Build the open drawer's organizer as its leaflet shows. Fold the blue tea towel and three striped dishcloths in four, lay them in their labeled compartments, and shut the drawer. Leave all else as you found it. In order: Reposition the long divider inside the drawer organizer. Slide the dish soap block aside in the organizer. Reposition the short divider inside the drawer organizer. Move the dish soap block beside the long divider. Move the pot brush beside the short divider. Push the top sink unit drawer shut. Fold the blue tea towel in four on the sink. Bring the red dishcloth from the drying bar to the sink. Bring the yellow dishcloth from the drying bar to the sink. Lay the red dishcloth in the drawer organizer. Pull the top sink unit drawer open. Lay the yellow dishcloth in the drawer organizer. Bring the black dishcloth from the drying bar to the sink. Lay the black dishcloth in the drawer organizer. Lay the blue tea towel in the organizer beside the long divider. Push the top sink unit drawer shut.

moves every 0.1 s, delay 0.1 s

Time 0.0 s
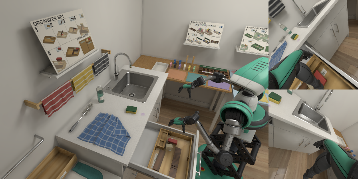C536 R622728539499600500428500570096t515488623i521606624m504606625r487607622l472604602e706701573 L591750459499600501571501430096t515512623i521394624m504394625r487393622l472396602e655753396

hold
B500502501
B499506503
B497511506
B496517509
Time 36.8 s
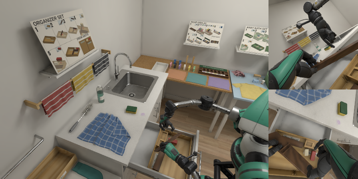C536 R565732436541584463437555555040t515510615i515585616m506543574r490540566l479539559e638695473 L549735402460574554546567442002t515461625i525445625m505444625r490457556l478458551e619756299

R500497503505496505500 L480495474491510495500
R500498502504497505500 L484495477491510495500
R500499501504497505500 L488496481491511496500i495516493m500517490
R500500501504496506500 L492497484492511498500
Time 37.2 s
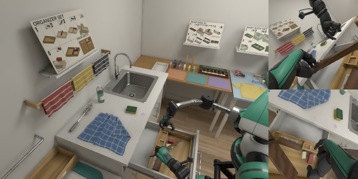C536 R565732437537588471431547555040t515510615i515585616m506543574r490540566l479539559e639694475 L542734392471583548541556429002t515461625i525445625m505444625r490457556l478458551e611746292

R500501499504496506500 L494498485492512499500
R501502498503496506500 L495499486492512498500t504469485i498515493
R501503497503496505500 L495499486492512498500
R500504498503496505500 L495499486492512499500
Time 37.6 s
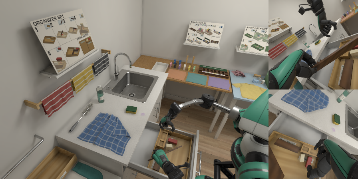C536 R564732437530593478424538553040t515510615i515585616m506543574r490540566l479539559e641694477 L539734386480589542529546416002t514461625i522444625m504445625r490457556l478458551e605739290

R500504497503496506500 L495498486492513499500
R500503497503496506500 L496498487492513498500
R501503497503496506500 L496499487491512498500
R501503497503497506500 L495499487491512499500
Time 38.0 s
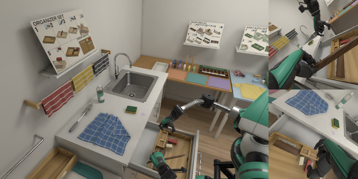C536 R564734436524596484419529551040t515510615i515585616m506543574r490540566l479539559e643695479 L537734380488593534513535407002t515461625i523444625m504445625r490457556l478458551e600734292

R500504497503497506500 L495499487492512499500
R500504497503496505500 L496498487492512499500
R500504497503496505500 L496499486491512498500
R500503497503496506500 L496499486491512498500
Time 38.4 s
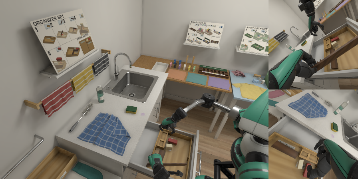C536 R564736435517598489414520547040t515510615i515585616m506543574r490540566l479539559e644696480 L535734374494597524496524403002t515461625i523444625m504445625r490457556l478458551e595729296

R500504497503496506500 L496498487492512499500
R501504497503496506500 L496498487492513499500t502469485i498516493
R501504497503496506500 L496499487491513499500
R500503497503496505500 L496499488492511499500
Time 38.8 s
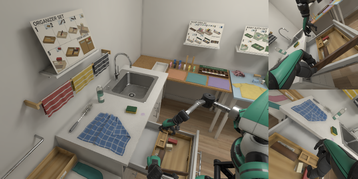C536 R563737434509599495410510543040t515510615i515585616m506543574r490540566l479539559e646697482 L533734368498599513479512403002t515461625i523444625m504445625r490457556l478458551e590724301

R500503498503497505500 L496499489493510499500i496517492
R501502498502498504500 L497499491494508499500
R501502499501498503500 L499499494496505499500
L500499497497503500500
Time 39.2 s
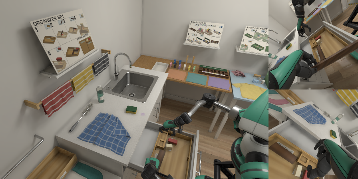C536 R563739433502600499408502539040t515510615i515585616m506543574r490540566l479539559e647698483 L531734363500600502464502407002t514462625i526446625m504445625r490457556l478458551e586719305

R500500500 Li493516492
hold
Lt504469485i496516493
Li503512495
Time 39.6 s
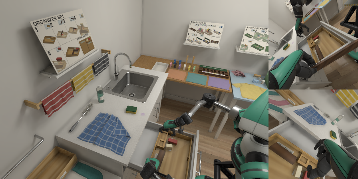C536 R563739433500600500407501538040t515510615i515585616m506543574r490540566l479539559e647698483 L531734362500600500462500408002t513462625i517445624m504446624r490457556l478458551e585718306

Rt500499501i500501501m500500501
Rt500495505i501506506m500501512 Li501514494m501514492
Rt503488508i504514509m499513534 Lt502469485i498516493
Rt500483506i505516506m499544546
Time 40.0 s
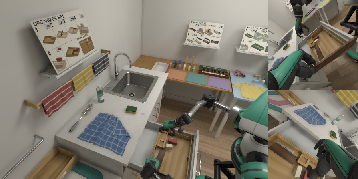C536 R563739433500600500407501538043t515508617i515587619m506543578r490540566l479539559e647698483 L531734362500600500462500408002t515462625i523444625m504446624r490457556l478458551e585718306

Rt498486503i506512502m501557536 Lm500514493
Rt500492501i505506500m501542514
Rt500496500m501523501
Rm500510499 Lt502469485i499515494m502516491
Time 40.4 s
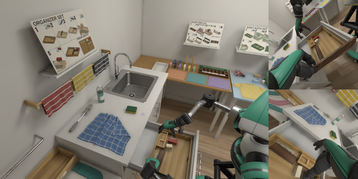C536 R563739433500600500407501538096t515489623i522605624m506596626r490540566l479539559e647698483 L531734362500600500462500408002t514462625i521444625m503446624r490457556l478458551e585718306

hold
R500500499t499507501i500495500m500491500 Lt501469485m501515492
R499502498t499511501i500489500m500488500 Lm499512494
R498505495501501500500t500513501m500488500 Lm498509496
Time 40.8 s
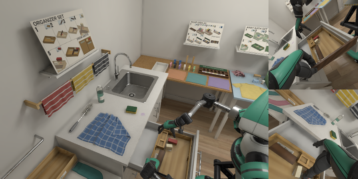C536 R563739433500600500407501538096t515490624i523602626m506603625r490540566l479539559e647698483 L531734362500600500462500408002t515462625i521445625m508446624r490457556l478458551e585718306

R496508492t500512500i500494498m500488500
R495511489500501500500t500512500i500493499m500488500 Lt502468485i500514494m499512494
R494514488500501500500t500512500i500488500m500488500 Lm498514493
R493515487500502500500t500512500i500487500m500488500
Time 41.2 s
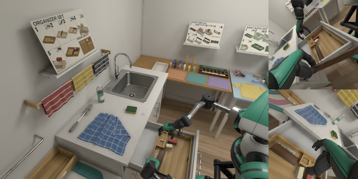C536 R561742430501600500408501539067t515506624i523590625m506586625r490540566l479539559e645699481 L531734362500600500462500408002t513461624i521445625m508444626r490457556l478458551e585718306

R493515487t500510500i500487500m500488500
R493514487500502501500t500509500i500488500m500488500 Lt505470486i497515493m499517491
R493514487t500509500i500489500m500489500
R493515487t500510500i500490500m500495500
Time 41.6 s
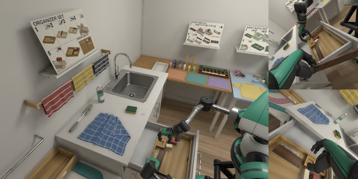C536 R558749424501600500409500541037t515520625i523573625m506571625r490540566l479539559e640702476 L531734362500600500462500408002t512461624i522445625m506443626r490457556l478458551e585718306

R493515486500502500500t500504500i500496500m500496500 Li499514494m498516492
R494515487t500504500i500497500
R494515488t500502499 Lt506469486m499517491
R494516489501501501500t500507498i500496499m500497499r500501498l500500498 Li497515493m501518489
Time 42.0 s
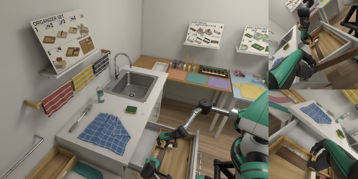C536 R555755419501600500410501543022t515527625i523564625m506564625r490540566l479539559e636704470 L531734362500600500462500408002t512462624i523445625m503444625r490457556l478458551e585718306

R495517490t500501500i501500500m500499500r500500501l501500500
R497518493t500504499i500499499m500498499r500500499l500500499 Lt505469485m498515492
R498519496t500498501i500501501m500502501r500500501l500500501 Lt505468485m497513494
R499520495t500499501 Lt506468485i498514494m499514493
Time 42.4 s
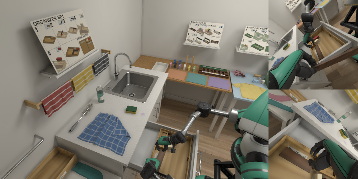C536 R552762415500600501410500544016t515531624i524562625m506562625r490540565l479539559e634707466 L531734362500600500462500408002t513462625i523446625m507445625r490457556l478458551e585718306

R499521496 Lm501517491
R499521497 Lm499516491
R499521496 Li496514493m498514492
R498519496
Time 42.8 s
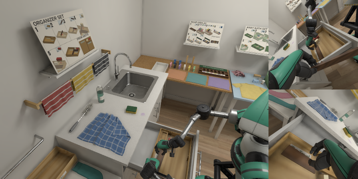C536 R552771413500600501410500544018t515530625i524563626m506564626r490540566l478539559e633711463 L531734362500600500462500408002t513462625i524446625m507444625r490457556l478458551e585718306

R499517497
R499513498
R500508498 Lt507468484i498513494m496513493
R500505499
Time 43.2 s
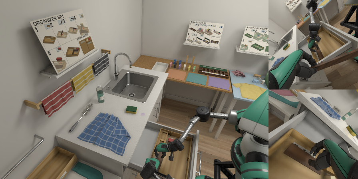C536 R551779412500600501410500544018t515530625i524563626m506564626r490540566l478539559e633714461 L531734362500600500462500408002t513462625i523446624m509445625r490457556l478458551e585718306

hold
Lt508469485i496515493m498516491
hold
hold
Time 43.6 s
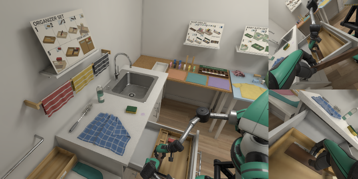C536 R551780411500600501410500544018t515530625i524563626m506564626r490540566l478539559e633715460 L531734362500600500462500408002t513462624i523445625m505444625r490457556l478458551e585718306

R500500500 Li499515494m501516491
R500503500
R501505500
R501505500 Lt505468485i497517493m500513493
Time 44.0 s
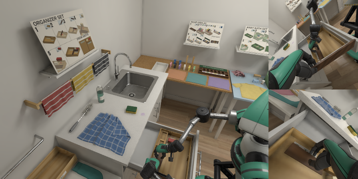C536 R551781411500600501410500544018t515530625i524563626m506564626r490540566l478539559e633716460 L531734362500600500462500408002t515462625i523444625m506446624r490457556l478458551e585718306

R500504500
R500503500
R500503500 Li499515493m496511495
R500503500
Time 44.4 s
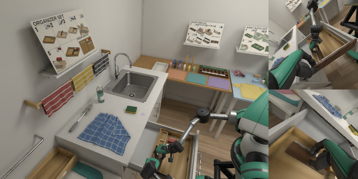C536 R551783411500600501410500544018t515530625i524563626m506564626r490540566l478539559e633716460 L531734362500600500462500408002t516462625i521445625m509446624r490457556l478458551e585718306

R500503500
R500503500 Lt504469485m499514492
R501504500
R500500500
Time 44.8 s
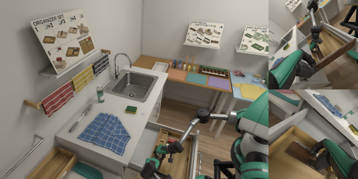C536 R551784411500600501410500544018t515530625i524563626m506564626r490540566l478539559e633717459 L531734362500600500462500408002t516461625i521444625m506445625r490457556l478458551e585718306

hold
Rt500499500
hold
R501500500
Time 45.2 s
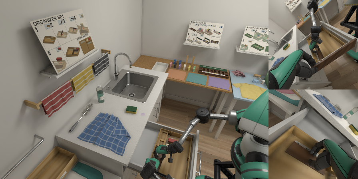C536 R551784411500600501410500544018t515530625i524563626m506564626r490540566l478539559e633716459 L531734362500600500462500408002t516461625i522444625m507445625r490457556l478458551e585718306

Lt503469485m498513493
R500500500499501499500
R500500501498501496500
R500501501498500495500
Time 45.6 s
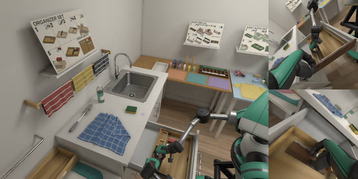C536 R551784411501600500411501545018t515530624i524563626m506564626r490540566l478539559e633717459 L531734362500600500462500408002t515461625i521444625m505445625r490457556l478458551e585718306

R500501500499500496500
R500502500499500497500i500500499m501500499
R501502499
R503502497500499499500m501501500 Lt502469485m500514492
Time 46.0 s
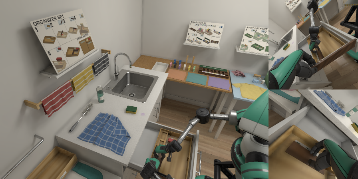C536 R551784411506600498411507545018t515530624i524563625m506562625r490540566l478539559e632716459 L531734362500600500462500408002t515461625i521444625m505445625r490457556l478458551e585718306

R506501495m500502500
R509501493500498500500
R510501493500498500500 Lm498513493
R510501492500498499500i500500501
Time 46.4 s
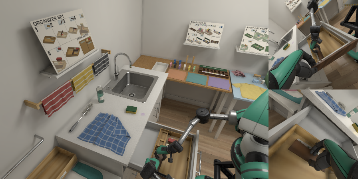C536 R553784409506600498410506543018t515530624i524563625m506564625r490540566l478539559e633716459 L531734362500600500462500408002t515461625i522444625m507445625r490457556l478458551e585718306

R510501492500498499500m500500501
R511502491
R511502492500498500500
R511502492
